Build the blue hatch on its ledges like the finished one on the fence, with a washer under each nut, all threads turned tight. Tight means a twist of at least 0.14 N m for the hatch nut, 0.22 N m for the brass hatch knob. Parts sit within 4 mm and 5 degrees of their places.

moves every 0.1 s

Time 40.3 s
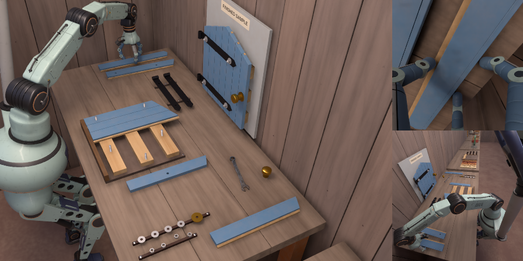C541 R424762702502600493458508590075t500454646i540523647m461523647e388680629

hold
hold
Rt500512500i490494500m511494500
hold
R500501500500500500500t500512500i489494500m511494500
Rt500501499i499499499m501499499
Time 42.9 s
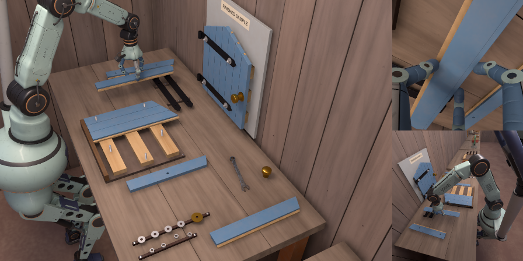C541 R436744631503600494457506590055t500460647i528519646m472519646e383636581

R509495445
R509495445
R509496445
R509497445
R510498445
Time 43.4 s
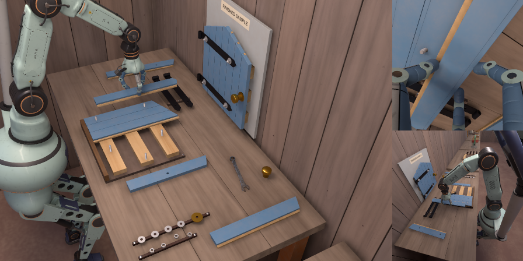C541 R440742603502600494457506590055t500460647i528519646m472519646e376631569

R510498445
R510498445
R509498446
R510497445499499500500
R510497445
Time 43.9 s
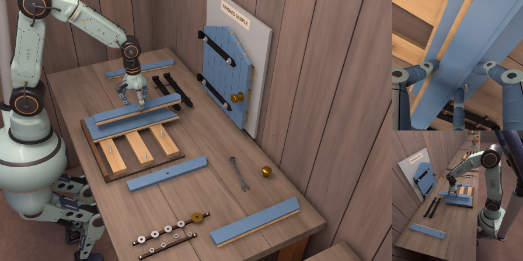C541 R446741570502600495456506590055t500460647i528519646m472519646e374629563

R509500448
R508503453
R506507465
R504512482
R502511495
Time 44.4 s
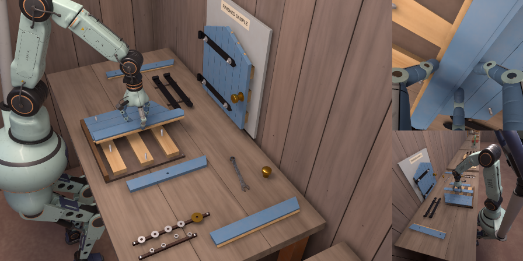C541 R450744549502600495456506590055t500460647i528519646m473519646e378630560

hold
R500501500
hold
hold
R501502500501500500500
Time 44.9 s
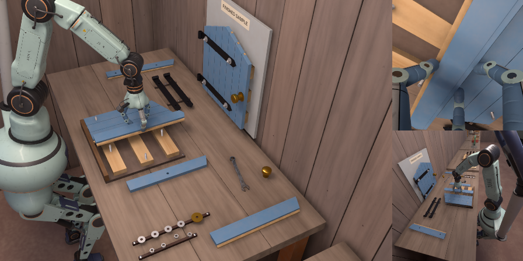C541 R450745549502600494456506590055t500460647i528519646m473519646e379631560

R501504500502500501500
R501507499504500502500
R502510499506500502500
R501512499504500502500
R500511499
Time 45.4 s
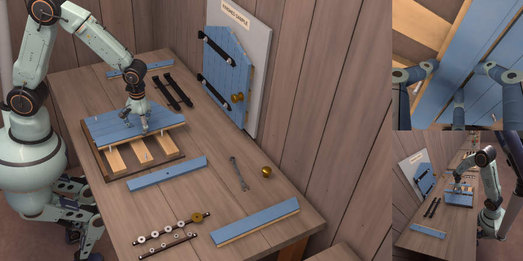C541 R450751548499600501456499590055t500460647i528519646m473519646e384633559

R500510500
R500509500t500510498
R500505500t500507499i499496499m501496499
Rt500501499i506500500m494500500
Rt500497500i510503501m490503501
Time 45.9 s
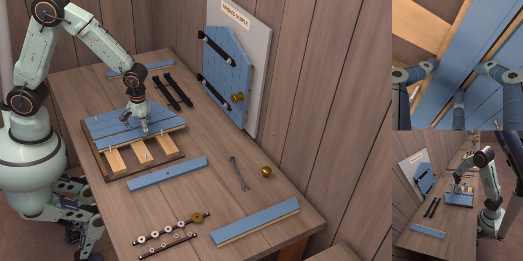C541 R450754548499600501456499590059t500459647i530520646m470520646e387634559

Rt500496500i510503501m490503501
Ri509503501m491503501
Ri504501500m493502500
hold
hold
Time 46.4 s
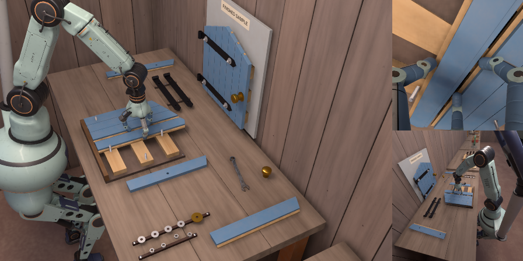C541 R450753548499600501456499590074t500456647i539522646m460522647e387634559

R500500500502500501500i499500500
R500499500504500502500
R501497499506500503500m500501500
R501496499507500503500m501501500
R500497501506500503500m502500500
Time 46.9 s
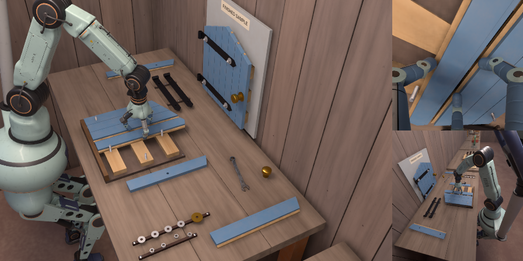C541 R450752548495599509456490589074t500456647i538522646m459523646e389634557

R499498503505500502500m503499500
R497499506
R495500509501500501500t500501500
R495500509
R496500508
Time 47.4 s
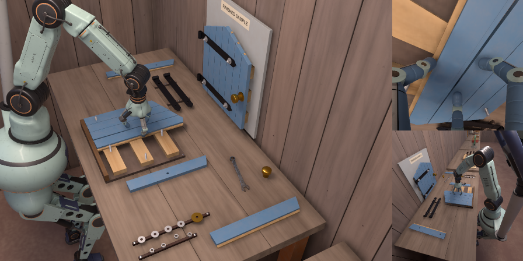C541 R448752552493599514457484589072t500455647i538522646m462522646e388634557

hold
R499501502
R499501501t500503499
Rt500504499
R500499500
R501496497t500505500
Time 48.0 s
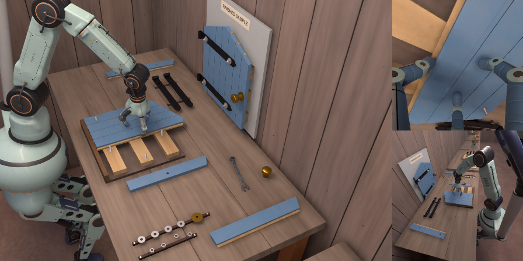C541 R448752553493599514457484589073t500455646i538522646m462522646e388634558

R502490494
R502477496
R501468503t500497500i502501500m498501500
R498473522499500499500t500496500
R496484541498501499500t500496500
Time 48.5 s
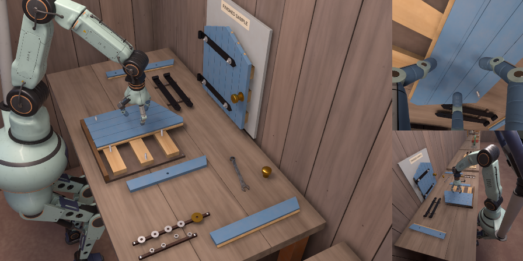C541 R448740558494599513457486589074t500455646i539522646m461522646e381631559

R495494552497501499500
R495501555
R495504555498501499500
R495505556498501499500
R494505556499501499500
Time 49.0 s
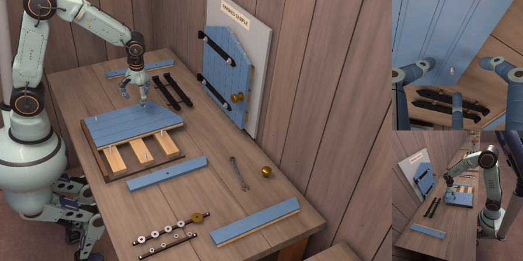C541 R445740588496600507458492590075t500454646i540523646m460523646e377630565

R495505556499501499500
R495504555498501499500
R495505555498501499500
R495505556499501499500
R494505556499500499500
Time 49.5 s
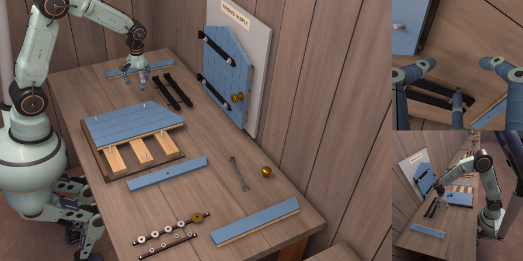C541 R442742615498600503460497591075t500454646i540523646m460523646e382634574

R494505555498500499500
R495505555498501499500
R495506555499501499500
R495506554499501499500
R494506555499501499500
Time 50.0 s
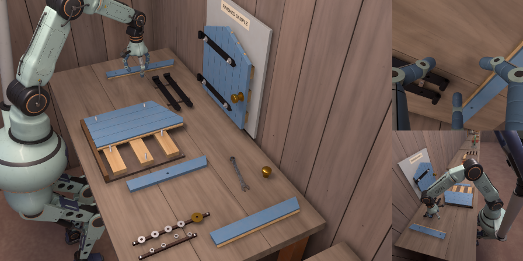C541 R439746649500600497461502592075t500454646i540523646m460523646e388642590

R494506556499501499500
R495506555498501499500
R495506554498500499500
R495507550499500499500
R496508542499501499500
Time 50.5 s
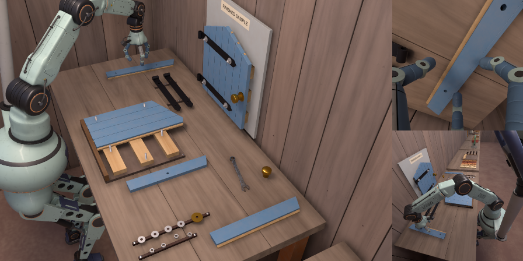C541 R436749677501600493462507592075t500454646i540523646m460523646e392657610

R498511527
R499512511
R500507502
R500502500
hold
R500500500
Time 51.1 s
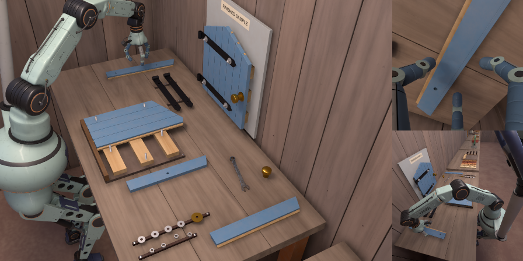C541 R435753682502600493463507592075t500454646i540523646m460523646e393664616

R500501500
R500506500
R500512500
R500516500500500499500
R500518500
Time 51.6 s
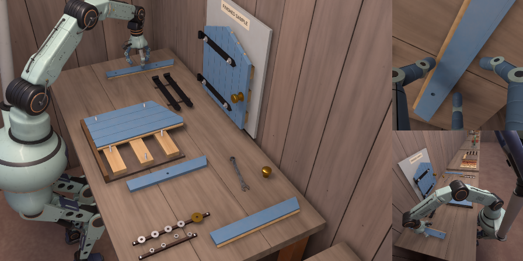C541 R435757683502600493463507592075t500454646i540523646m460523646e393665616

R500517499
R501512500
R500506500
hold
hold
Rt500506500i495497500m505497500
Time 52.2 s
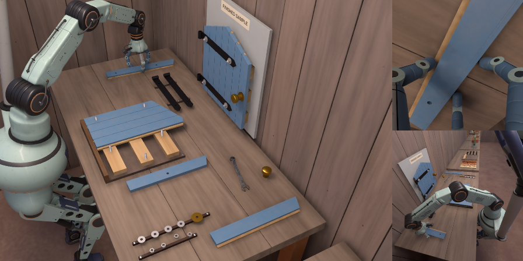C541 R435763682503600493463507592075t500454646i539523646m460523646e394667617

Rt500512500i490494500m511494500
Rt500512500
Rt500498500i490494500m510494500
Rt500503499i499498499m501497499
Rt500507498i497496498m503495498
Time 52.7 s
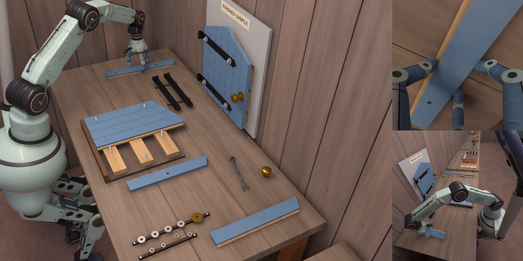C541 R435763682503600493463507592060t500458647i531519647m469519647e394667617

R501500500t500512497i497496498m503495498
R501496500t500510498i494495498m507495498
R500491500t500511498i493494498m507494498
R500483500
R499477498
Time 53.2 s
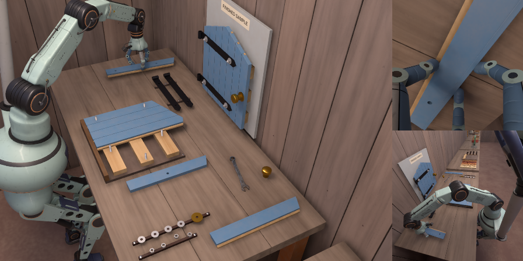C541 R435759682503600493463507592056t500460646i528519645m472519646e393665616

R495474487500499500500
R490474473
R485480461499499500500
R482488454499499500500
R481491451500498501500
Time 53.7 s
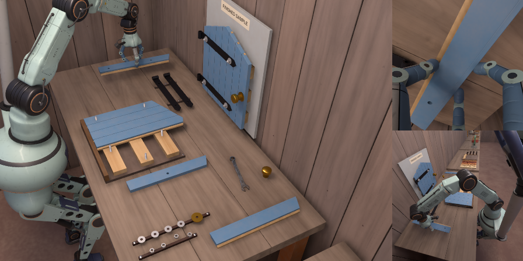C541 R430748669503600493461508592056t500460646i528519645m472519646e387649603

R481492450t500510498i497494499
R482492451499499500500
R482491451499499500500
R481491451499498501500
R481492452i495494498
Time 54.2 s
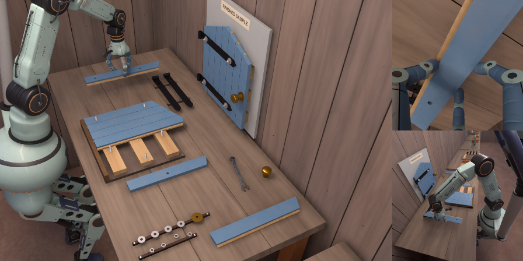C541 R419743639503600494458507591056t500460646i528519645m472519646e377634582

R483493455499499500500
R485493461499499500500
R490495473
R494497484
R497498493
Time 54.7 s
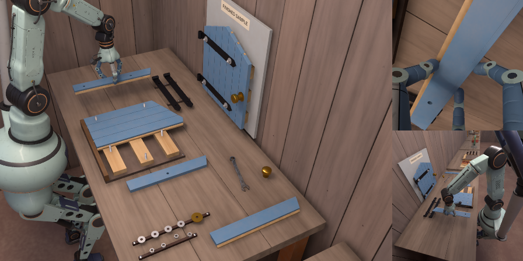C541 R412740621503600494457507590055t500460646i527519645m472519646e368628568

R499499498499499500500
hold
hold
B500499500
B500497500
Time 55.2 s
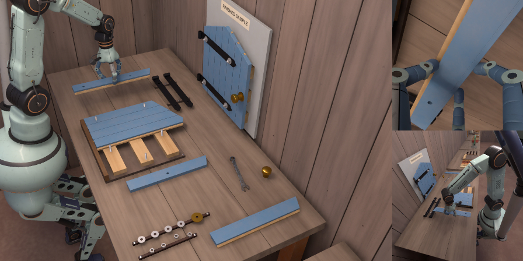C541 R412740620503600493456508589055t500460646i527519645m472519646e368628567

B500493500
Ri497494499 B500489500
R501500499 B500486500
B500483500
B500480500
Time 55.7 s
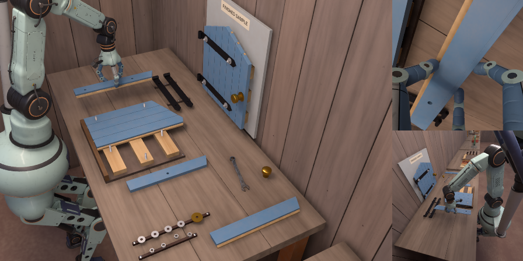C541 R415740613503600493456508589055t500460646i527519645m472519646e370628562

B500477500
B500474500
B500471500
B500469500
B500468500
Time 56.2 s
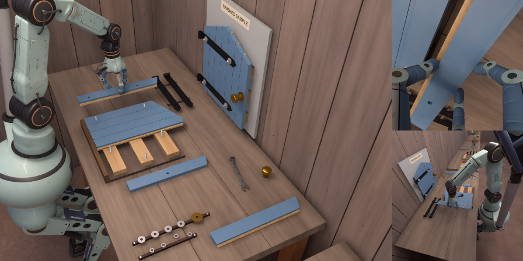C541 R422740599503600493456508590055t500460646i527519645m472519646e377628548

B500466500
B500465500
B500464500
B500462500
B500461500
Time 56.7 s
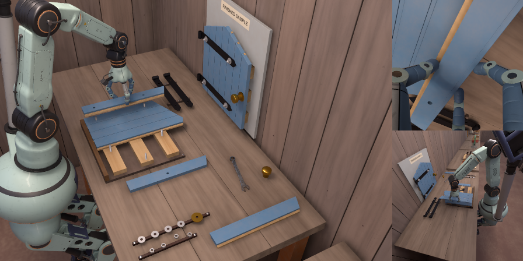C541 R431740581503600493456508590055t500460646i527519645m472519646e386628531

B500461500
B501462500
B501463500
B500464500
B500464500
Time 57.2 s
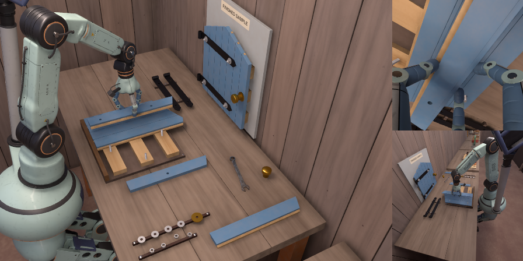C541 R440740565503600493456508590055t500460646i527519645m472519646e395628512

B500466500
B500468500
B500470500
B500472500
B500475500
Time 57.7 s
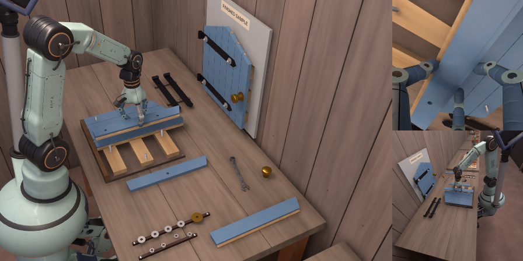C541 R448740547503600493456508590055t500460646i527519645m472519646e403628496

B500478500
B500481500
B500484500
B500487500
B500491500
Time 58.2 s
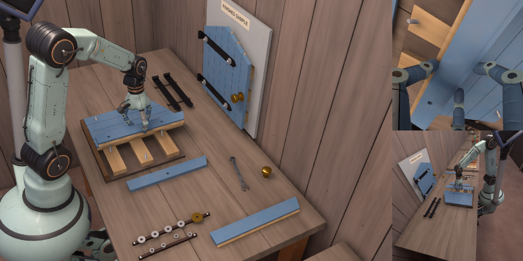C541 R452740539503600493456508590055t500460646i527519645m472519646e408628487

B500494500
hold
hold
hold
hold
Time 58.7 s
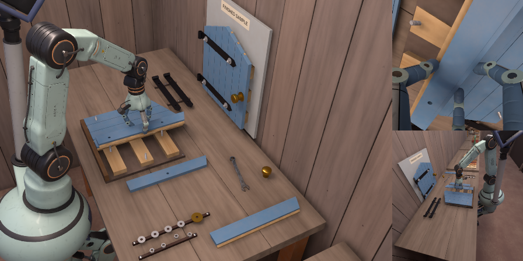C541 R453740539503600493456508590055t500460646i527519645m472519646e408628486

hold
R500504500
R499509501
R499511502
R499510502
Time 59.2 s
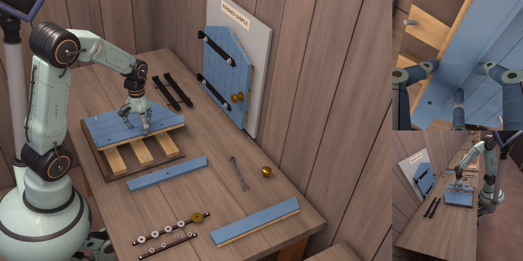C541 R452744539503600493456508589055t500460646i527519645m472519646e410629488

R499506501
hold
hold
R500502500
R499504500501500500500
R499505500
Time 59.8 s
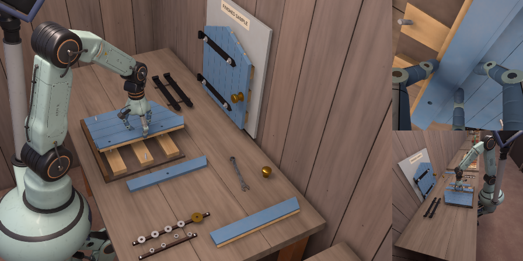C541 R452746539503600494456507590055t500460646i527519645m472519646e411629489

R500505499
R500507500
R500508500
R501508500
R501508500
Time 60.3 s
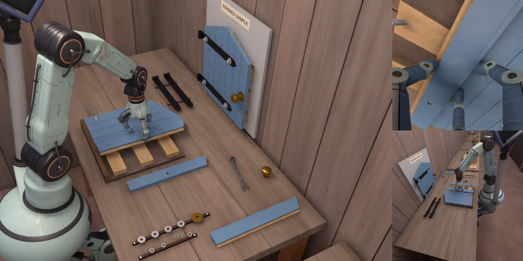C541 R452750539503600494456507590055t500460646i527519645m472519646e412630491

hold
R500501500
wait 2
Rt500509498i497495499m503495499
Rt500504499i502498500m498498500
Rt500498500i508502501m492502501
Rt500496500i510503501m490503501
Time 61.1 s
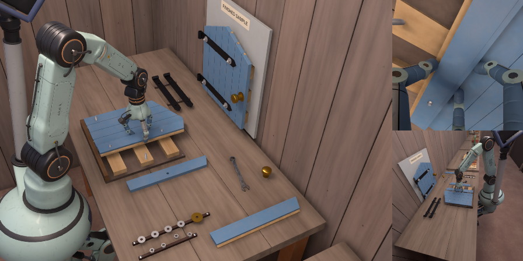C541 R452752539503600494456507590058t500459646i529520645m471520646e413630491

Ri511503501m489503501
Ri510503501m491503501
Ri508502501m493502500
hold
Ri505502501
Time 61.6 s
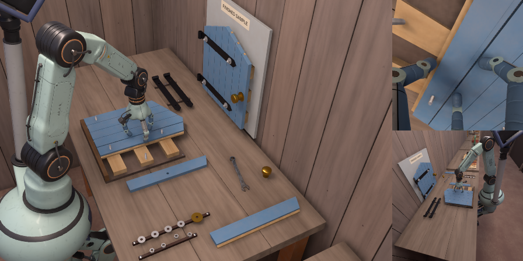C541 R452751539503600494456507590074t500456646i539522646m459523646e413630491

Rm501500500
Rm503499500
hold
hold
R500495500500500500500
R501487499i503502501m501500500
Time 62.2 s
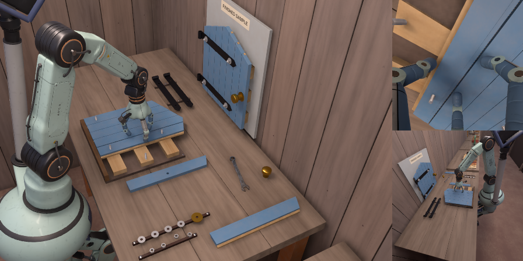C541 R452750539503600494456507590075t500456646i542523647m461522646e412630491

R505476495i498500500
R512470489t500498500i498500499m499501500
R525479478
R537492469
R541501464
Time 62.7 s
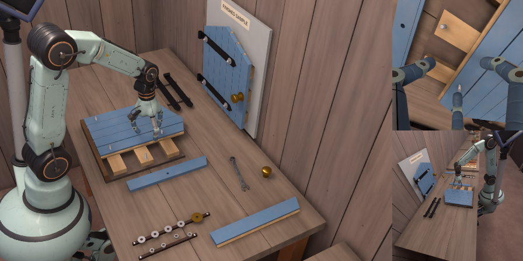C541 R465740528502600495456506590076t500454646i540523646m460523646e409628485

R542504463
R540504464
R541504463
R542505463
R542505464
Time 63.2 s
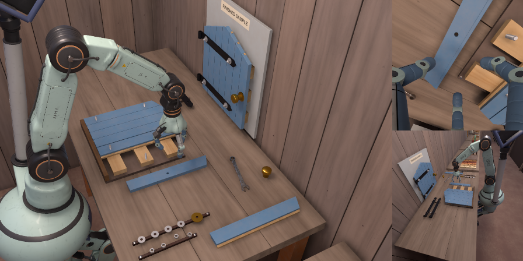C541 R488742508502600495456505590076t500454646i540523646m460523646e418631486

R541505463
R541504463
R541504464
R541505464499500500500
R541506463
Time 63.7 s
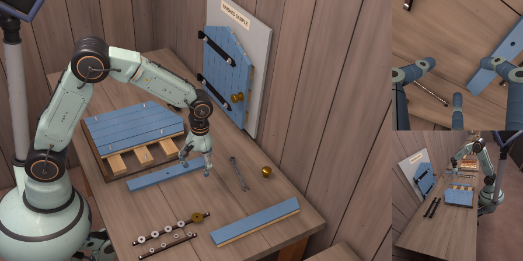C541 R510744488501600495456505590076t500454646i540523646m460523646e433637484

R541506464
R541505464
R541505464
R541505464
R540505465
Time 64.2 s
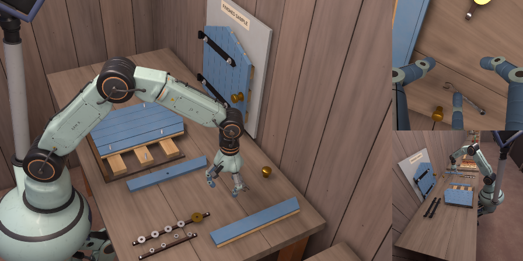C541 R533747469501600495456505590076t500454646i540523646m460523646e451649477

R541505464
R540505465
R537506467
R531507472
R519510483
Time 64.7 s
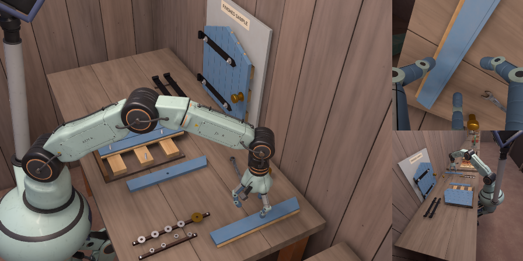C541 R553750452501600495456505590076t500454646i540523646m460523646e467668468

R508512493
R502508499
hold
hold
hold
R500505501
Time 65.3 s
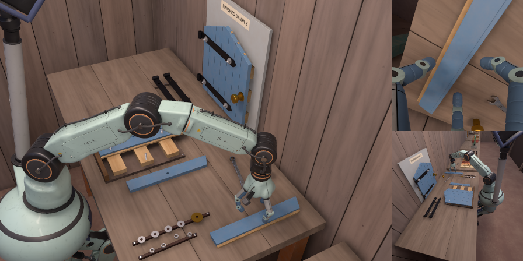C541 R554753451502600494456506590076t500454646i540523646m460523646e469671467

R500512501
R500517500
R500518500499499499500
R500516500
R500512500500500500500
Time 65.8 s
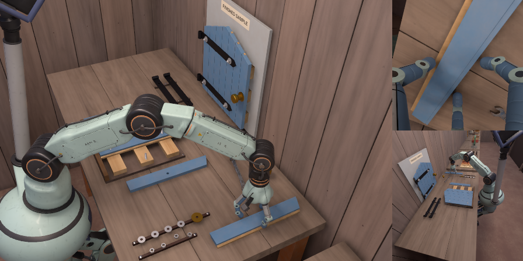C541 R554760451503600494455507589076t500454646i540523646m460523646e470673467

R500506500
R500502500
hold
Rt500506500i495497500m505497500
Rt500512500i490494500m510494500
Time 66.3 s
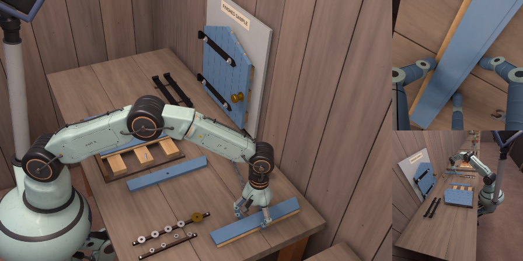C541 R554763451503600494455507589072t500456647i538522646m462522646e471674467

Rt500512500i490494500m510494500
Rt500499500i490494500m510494500
Rt500502499i499498499m502498499
Rt500507498i497496498m504496498
R500500500t500511497i494495497m507495497
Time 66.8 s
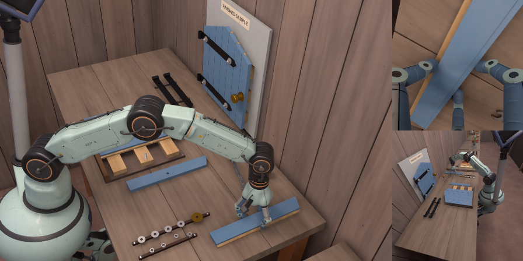C541 R554763451503600494455507589059t500459647i531519646m470519646e471674467

R500496500t500510498m507495498
R500490500t500511498i493494498m507494498
R500483500m505494498
R498477501i496494499
R486474505
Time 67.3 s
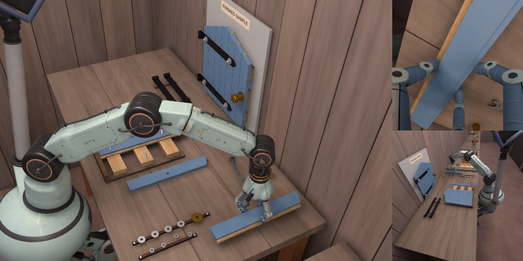C541 R553755451503600494455507589055t500460646i528519645m473519645e469671467

R472474511
R460481516
R453489519
R450493520
R450493520
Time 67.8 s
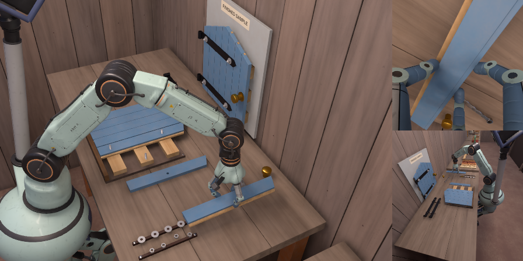C541 R529747461503600494456507589055t500460647i528519645m473519645e451649473

R450493520
R450493520t500510498i495494499m504494499
R450493520
R450493520
R451493520
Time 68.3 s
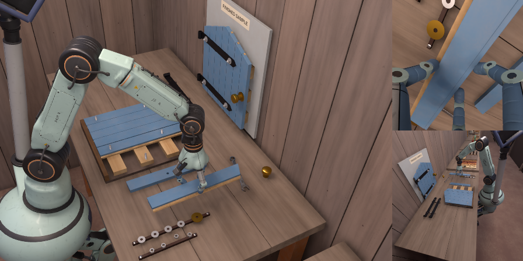C541 R501743471503600494456507589055t500460647i528519646m473519646e429634479

R452493519
R455493518500501501500
R461494516
R472495512
R483497507
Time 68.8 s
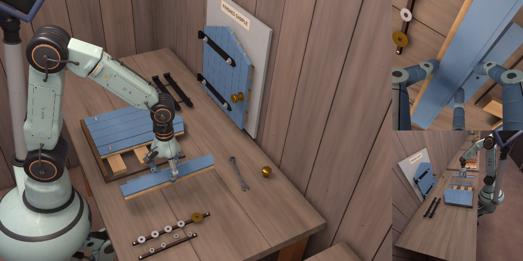C541 R480740479503600493456507590055t500460647i527519646m473519646e409628480

R493499503
hold
R500499500
hold
hold
hold
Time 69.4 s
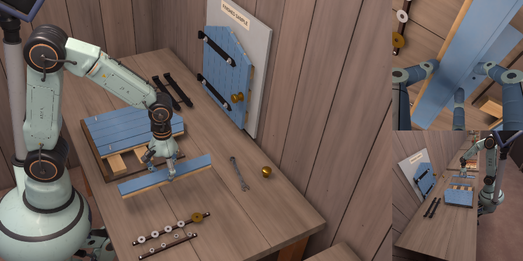C541 R479740480503600494456507590055t500460647i527519646m473519646e407627480

hold
B500503500
B500508500
B500513500
B500519500
R500500501 B500523500
